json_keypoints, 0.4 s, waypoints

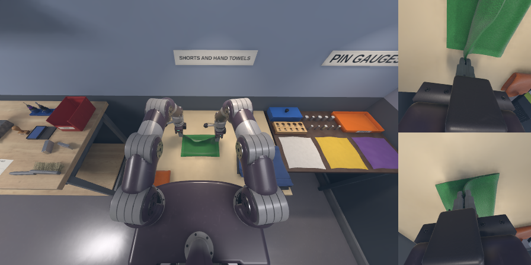R 505 -128 872, -8 0 -100, -100 0 8, 7. L 534 132 886, -7 -1 -100, -100 0 7, 2. Base. Head 0 56. Camera 16 0 1691, 56 0 -83, 0 -100 0
{"right": {"points": [514.5, -128.3, 991.8, 518.9, -128.5, 871.2, 491.8, -128.5, 873.2]}, "left": {"points": [543.0, 132.4, 1005.3, 523.2, 131.6, 886.5, 544.9, 131.7, 884.9]}, "base": [0.0, 0.0, 0.000], "head": [0.002, 0.979]}

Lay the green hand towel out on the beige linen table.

{"right": {"points": [537.4, -128.3, 955.8, 540.1, -128.4, 835.1, 514.6, -128.4, 837.3]}, "left": {"points": [571.9, 132.1, 959.3, 552.1, 131.7, 840.5, 572.0, 131.7, 838.9]}, "base": [-0.2, 0.0, 0.000]}
